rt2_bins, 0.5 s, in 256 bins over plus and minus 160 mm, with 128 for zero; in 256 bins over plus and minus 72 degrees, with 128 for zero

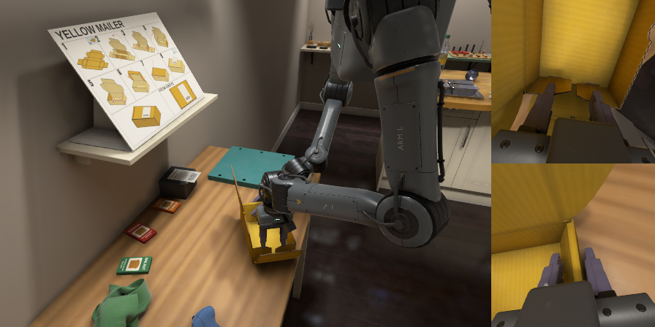R 290 -51 859, 67 22 -71, 31 -95 0, 33. L 213 131 892, 1 0 -100, -95 -31 -1, 50. Base. Camera 195 824 1569, 12 -85 -51, -99 -14 0

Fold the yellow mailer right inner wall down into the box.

0 127 129 129 120 125 129 255 131 126 136 128 127 128 116 128 128 128
